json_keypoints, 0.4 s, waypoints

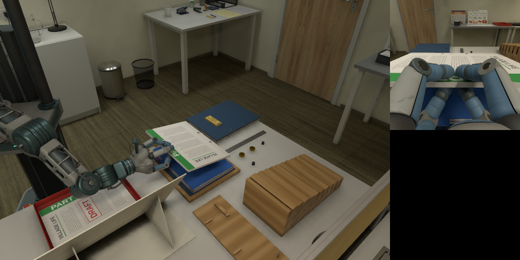R 285 684 890, -50 87 -5, 63 32 -71, 9, tips 0 -15 155, 14 0 155, 0 14 155, -13 0 155. Base. Camera 1131 668 1597, -80 11 -59, 14 99 -1
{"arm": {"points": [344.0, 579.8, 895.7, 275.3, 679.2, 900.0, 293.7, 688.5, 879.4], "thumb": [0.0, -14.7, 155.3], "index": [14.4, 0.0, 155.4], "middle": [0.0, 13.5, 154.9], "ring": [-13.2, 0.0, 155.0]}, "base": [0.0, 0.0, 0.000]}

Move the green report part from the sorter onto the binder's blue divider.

{"arm": {"points": [332.9, 598.4, 885.2, 267.5, 699.3, 891.4, 279.8, 706.2, 877.2], "thumb": [1.0, 13.3, 136.3], "index": [-28.6, -6.0, 116.3], "middle": [2.0, -21.5, 127.8], "ring": [25.8, -7.0, 121.0]}}
